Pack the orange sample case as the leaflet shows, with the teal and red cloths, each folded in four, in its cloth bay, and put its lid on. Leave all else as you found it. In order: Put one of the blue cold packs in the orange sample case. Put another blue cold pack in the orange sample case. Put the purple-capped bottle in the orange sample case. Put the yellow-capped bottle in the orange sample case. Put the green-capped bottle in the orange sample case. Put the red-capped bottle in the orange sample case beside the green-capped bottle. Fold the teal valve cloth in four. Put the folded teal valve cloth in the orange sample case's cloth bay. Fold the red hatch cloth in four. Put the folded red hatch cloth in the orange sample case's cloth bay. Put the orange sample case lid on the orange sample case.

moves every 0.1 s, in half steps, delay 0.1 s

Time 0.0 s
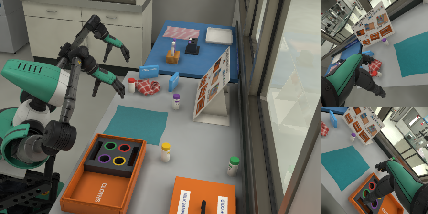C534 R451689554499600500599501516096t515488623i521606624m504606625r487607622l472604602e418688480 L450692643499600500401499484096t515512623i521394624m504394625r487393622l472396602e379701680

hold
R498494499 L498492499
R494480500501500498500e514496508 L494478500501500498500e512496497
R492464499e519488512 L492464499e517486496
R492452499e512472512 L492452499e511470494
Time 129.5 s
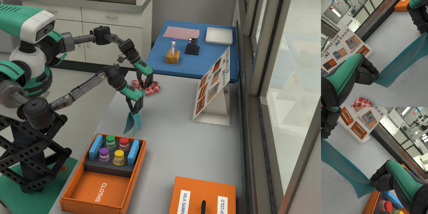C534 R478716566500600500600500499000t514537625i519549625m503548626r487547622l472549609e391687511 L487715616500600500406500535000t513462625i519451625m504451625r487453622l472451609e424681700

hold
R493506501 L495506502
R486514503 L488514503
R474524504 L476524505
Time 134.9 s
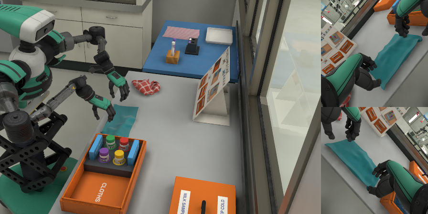C534 R441736577500600499599500516038t515520624i521574625m504573625r487574622l472576609e374694498 L453735620499600500415500553038t515480624i521427626m504427626r488426622l472425610e414688717

R507500525500462500500 L526502470497538501500
R507502525500462500500 L526504470500538500500
R507502525500464500500 L526502470500538500500
R507502525500464500500 L526502470497538501500
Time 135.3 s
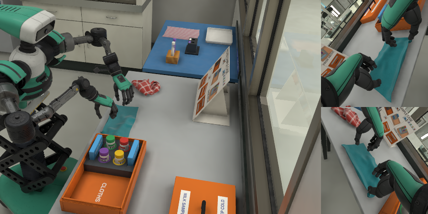C534 R442736582501600498591500542038t515520624i521574625m504573625r487574622l472576609e376695499 L458736613498600500433499575038t515480624i521427626m504427626r488426622l472425610e417690713

R508502523501464498500 L525502472497536501500
R507502525499464497500e513496510 L525504472498536499500
R507500525498464499500 L526504470498538499500
R508500523500464500500 L523502471500538500500
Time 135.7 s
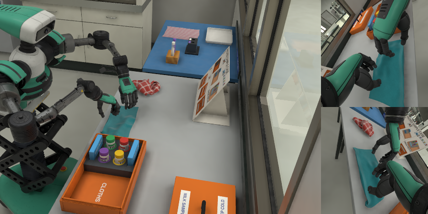C534 R444737587502600498576500565038t515520624i521574625m504573625r487574622l472576609e378695501 L464737607497600499456499590038t515480624i521427626m504427626r488426622l472425610e421691706

R508504523500462500500 L518504473500538500500
R506502522501462498500 L513506475500538500500
R505502524501464498500 L508506477498538499500e516506461
R504504521500464500500 L500506480498538499500
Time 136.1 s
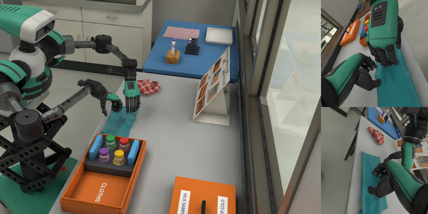C534 R446738593503600499552499585038t515520624i521574625m504573625r487574622l472576609e384697505 L468738600496600500487500599038t515480624i521427626m504427626r488426622l472425610e426694695

R503506519498464499500 L499506482501536498500
R503504519500464500500 L498504484500530500500
R501506518500466500500 L498504490500520500500
R501506513500472500500e516502518 L498502495500512500500
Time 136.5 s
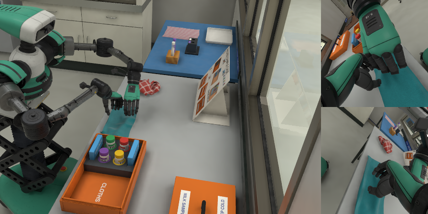C534 R447739597504600499528500596038t515520624i521574625m504573625r487574622l472576609e388699510 L468739596496600500511500599038t515480624i521427626m504427626r488426622l472425610e428696688

R501502509500480500500
R500500506500488500500
hold
R500500500
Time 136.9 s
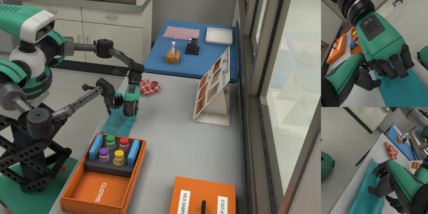C534 R447740599504600500515500599038t515520624i521574625m504573625r487574622l472576609e390699512 L468740596496600500515500599038t515480624i521427626m504427626r488426622l472425610e428696687

hold
hold
R500510500 L500510500
R500524500 L500522500
R500538500 L500536500
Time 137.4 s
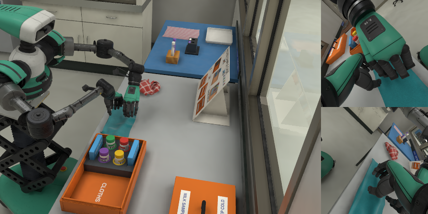C534 R447742599504600500515500599038t515520624i521574625m504573625r487574622l472576609e390700512 L468742596496600500515500599038t515480624i521427626m504427626r488426622l472425610e428697687

R500542500 L500542500
R500536500 L500536500
R500522500 L500524500
R498510499
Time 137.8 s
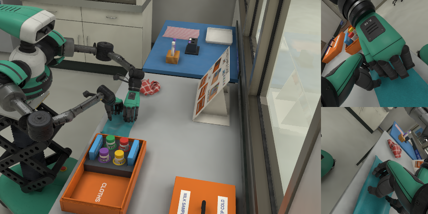C534 R447750599504600500515500599038t515520624i521574625m504573625r487574622l472576609e389703512 L468749596496600500515500599038t515480624i521427626m504427626r488426622l472425610e428700687

hold
L500500500
R500500500
hold
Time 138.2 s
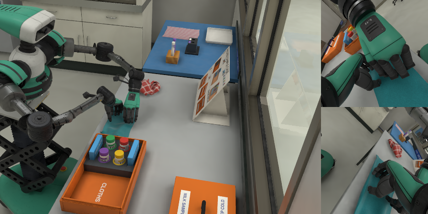C534 R447750599504600500515500599038t515520624i521574625m504573625r487574622l472576609e389703512 L468750596496600500515500599038t515480624i521427626m504427626r488426622l472425610e428701687

hold
L497500501
R500504500 L497504501
R500506500 L500506500
R500508500 L500508500
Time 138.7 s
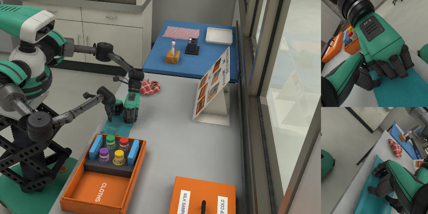C534 R447751599504600500515500599038t515520624i521574625m504573625r487574622l472576609e389704512 L468750596496600500515500599038t515480624i521427626m504427626r488426622l472425610e428701687

hold
R499502502
hold
Ri500500501
hold
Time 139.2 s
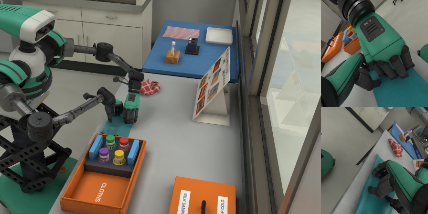C534 R447751599504600500515500599039t515520624i521573626m504573625r487574622l472576609e389704512 L468751596496600500515500599038t515480624i521427626m504427625r488426622l472425610e428701687

R498502499t500505500i500496500m500495500r500494500l500494500 L500504500t500494500i500505500m500505500r500505500l500504500
R500506500i500494500
R500506500t500505500m500495500r500494500l500495500 L499506502i500506500m500505500r500505500l500504500
Rt500504500i500495500m500495500r500494500l501495500 Lt500495500i500506500m500505500r500505500l500505500
R501508498t500504500i500494500m500495500r500494500l501495500 L502508501t500496500i500506500m500505500r500505500l500505500
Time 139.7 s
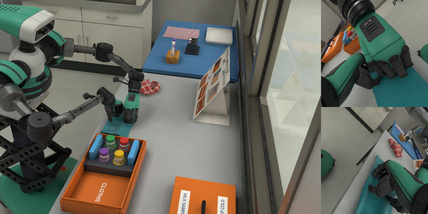C534 R447751599504600500515499599028t515525624i521568626m504567625r487566622l472569609e389704512 L468751596496600500515501599026t515474624i521432626m504433625r488432622l472430610e428701687

Rt500504500i500494500m500495500r500494500l500495500 Lt500495500i500506500m500505500r500505500l501506500
Rt500505500i500494500m500495500r500494500l500495500 Lt500495500i500506500m500505500r500505500l501506500
Rt500505500i500494500m500495500r500494500l500495500 Lt500495500i500506500m500505500r500505500l500506500
Rt500505500i500494500m500495500r500494500l500495500 Lt500495500i500507500m500506500r500505500l500506500
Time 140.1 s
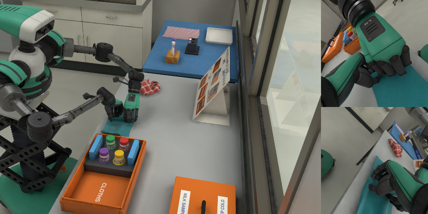C534 R447751599504600500515499599019t515528624i521562626m504561625r487560622l472563609e389704512 L468751596496600500515501599016t515469625i521438626m504439626r488438622l473437610e428701687

Rt500505500i500494500m500495500r500494500l500495500 Lt500494500i500507500m500506500r500506500l500506500
Rt500506500i500493500m500495500r500494500l500495500 Lt500494499i500508499m500506499r500506500l500506500
Rt501506500i500493500m500495500r500494499l500495500 Lt500493499i500502499m500506499r500506500l500506499
Rt501507500i500492499m500494500r500494499l500495500 Lt500492499m500506500r500506500l500506499
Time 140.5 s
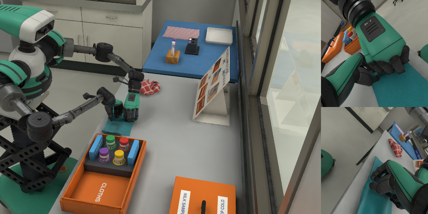C534 R447751599504600500515499599008t514533625i521556627m504555626r487552622l472557609e389704512 L468751596496600500515501599007t515466625i521443627m504445625r487445622l472444610e428701687

Rt501507500i500492498m500494500l500495500 L501508503t500497499m500505500r500506500l500506500
Rt501508499m500494499l500495500 Lt500496499i500503499m500501499l500503500
R500508500t501508498i500494498m500497499l500496500 Lt500489497i500507498m500503498
Rt502515495i499490496m500495497 L501508503t501482494i500510497m501504497
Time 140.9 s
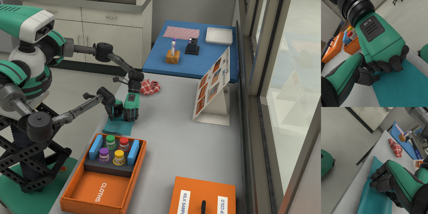C534 R447751599504600500515499599002t514535626i522552626m504551627r487547621l472550609e389704512 L468751596496600500515501599006t515466625i521443626m504447626r487452622l472450609e428701687

Rt503522493i498487495m500494497 Lt502478492i499511496m501506497
Rt503523492i498486495m501493497 Li499511496
hold
hold
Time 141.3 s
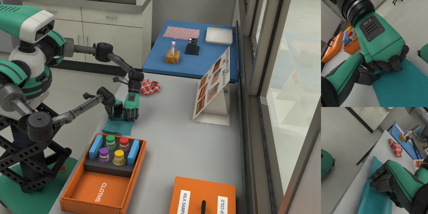C534 R447751599504600500515500599000t514536626i522551626m504552627r487548621l472549609e389704512 L467751596497600500515501599002t518463625i521445625m504447625r487452622l472450609e428701687

R501496498m500493496 L502496501
R498480499 L502480501m500505498
R500452500 L502452501
R500428500 L497426501
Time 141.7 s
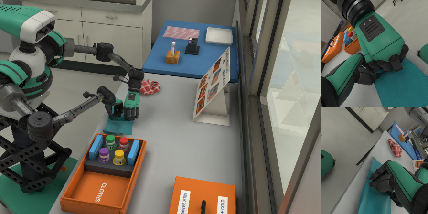C534 R447748599504600500515500599000t514536626i523550626m504552626r487548621l472549609e389704512 L468748596496600500515500599000t518460624i521446625m504449625r487452622l472450609e428701687

R498414499 L496414500
R496412500e510460502 L496412500e505458498
R487418499499500502500e505460498 L486418496502502501500e503458499
R475424498499502502500e499466493 L474424495e501464503
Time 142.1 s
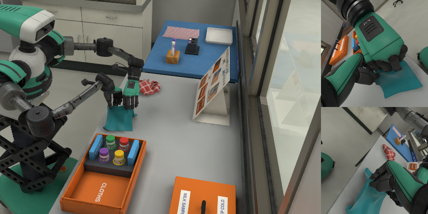C534 R446730599504600500515500599000t514536626i523550626m503552626r487548621l472549609e390697512 L467730596497600500515500599000t518460624i521445625m504449625r487452622l472450609e429694687

R458438497499504502500e487474484 L457438493500504500500
R448452495500506500500e480478476 L447450493500506500500
R454468496 L453468493500506500500
R468482498499502502500 L467482495
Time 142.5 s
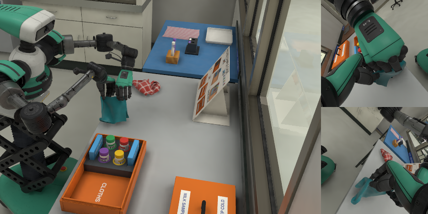C534 R436718598504600499518500598000t514536626i523550626m503552626r487548621l472549609e387690508 L457718595497600501519500598000t518460624i521445625m504449624r487452622l472450609e428687689

R487490499 L486490496
R496496500
hold
hold
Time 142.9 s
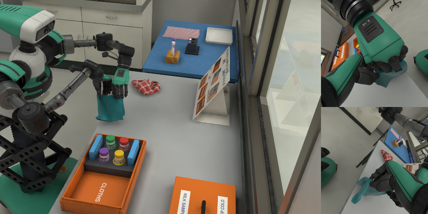C534 R435716598503600499519501598000t514536626i523550626m503552626r487548621l472549609e387690507 L455716594497600501519500598000t518460624i521445625m504449624r487452622l472450609e428687690

hold
hold
hold
hold
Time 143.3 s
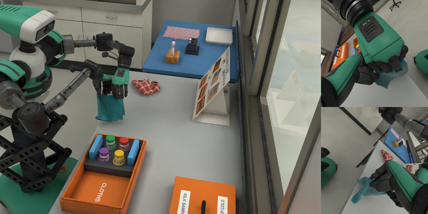C534 R435716598503600499519501598000t514536626i523550626m503552626r487548621l472549609e387689507 L455716594497600501519500598000t518460624i521445625m504449624r487452622l472450609e428687690

hold
hold
hold
hold
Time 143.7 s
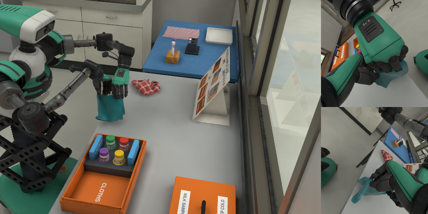C534 R435716598503600499519501598000t514536626i523550626m503552626r487548621l472549609e387690507 L455716594497600501519500598000t518460624i521445625m504449624r487452622l472450609e428687690

hold
hold
hold
hold
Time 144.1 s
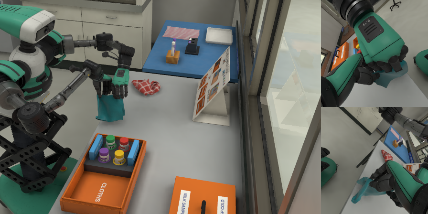C534 R435716598503600499519501598000t514536626i523550626m503552626r487548621l472549609e387690507 L455716594497600501519500598000t518460624i521445625m504449624r487452622l472450609e428687690

B501495500
R500500500 B504487501
B507477501
B510469501
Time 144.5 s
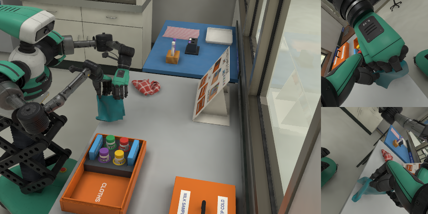C534 R435716594503600498519501598000t514536626i523550626m503552626r487548621l472549609e387690502 L456716590497600500519500598000t518460624i521445625m504449624r487452622l472450609e429687684

B512460502
L499500497 B515453502
B516446502
B518441502
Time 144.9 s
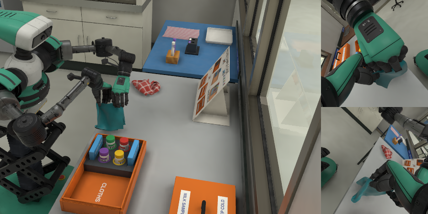C534 R438716573503600499518501598000t514536626i523550626m503552626r487548621l472549609e390690482 L458716570497600501518500598000t518460624i521445625m504449624r487452622l472450609e431687665

B519437503
B520435503
B521433503
B521433502
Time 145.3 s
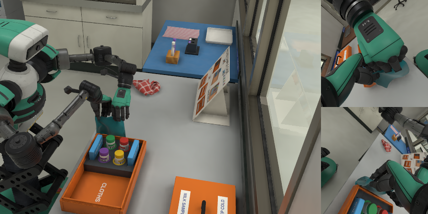C534 R441716545503600499517501599000t514536626i523550626m503552626r487548621l472549609e394690454 L461716542497600501517500598000t518460624i521445625m504449624r487452622l472450609e433687637

B520435502
B519439503
B517443503
B515449502
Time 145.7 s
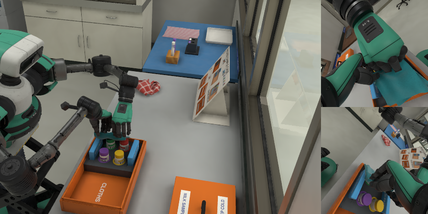C534 R444716521503600499517500599000t514536626i523550626m503552626r487548621l472549609e398690433 L465716518497600501517499599000t518460624i521445625m504449624r487452622l472450609e435687616

B514455501
B512463501
R500500504500502500500 B509472501
B506481501
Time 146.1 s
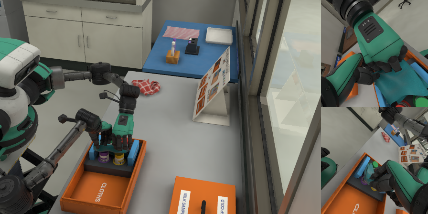C534 R447717501503600500517500599000t514536626i523550626m503552626r487548621l472549609e401690410 L467717498497600501516499599000t518460624i521445625m504449625r487452622l472450609e438687594

B503491501
hold
hold
hold
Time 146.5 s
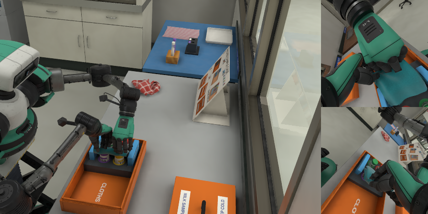C534 R447716500503600499517500599000t514536626i523550626m503552626r487548621l472549609e401690407 L468716497497600501516500599000t518460624i521445625m504449624r487452622l472450609e438687591

hold
hold
hold
hold
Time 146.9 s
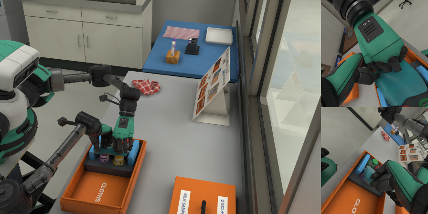C534 R447717500503600499517500599000t514536626i523550626m503552626r487548621l472549609e402690407 L468716496497600501516500599000t518460624i521445625m504449624r487452622l472450609e438687591

hold
hold
R493504491 L494504489
R487508479 L488508477
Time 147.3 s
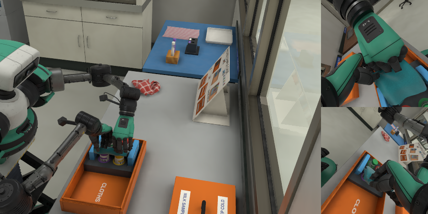C534 R447717499503600499517500599000t514536626i523550626m503552626r487548621l472549609e401690407 L467717496497600501516500599000t518460624i521445625m504449624r487452622l472450609e438687591

R481516462 L480518461
R479526448501498498500 L476526449
R478534439 L477534440
R483536437 L483536438
